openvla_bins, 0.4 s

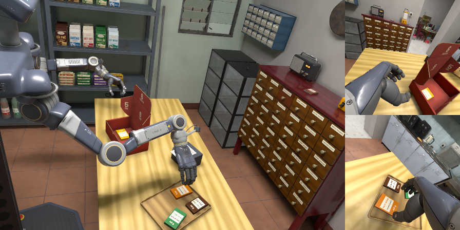R 57 262 1131, -15 85 51, 51 51 -69, 66, tips 15 6 124, 21 87 126, 4 87 125, -12 87 121, -27 89 109. L -326 -128 1541, 20 95 -25, -91 9 -40, 45, tips 15 -17 124, 21 -76 125, 4 -77 125, -13 -77 122, -27 -79 109. Base. Camera 1727, 15 -85 -51

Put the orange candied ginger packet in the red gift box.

126 144 138 128 128 128 177 128 128 128 128 128 128 128 128 128 128 128 128 128 128 128 128 128 128 128 128 128 119 128 128 128 128 128 128 128 128 128 128 128 128 128 128 128 128 128 128
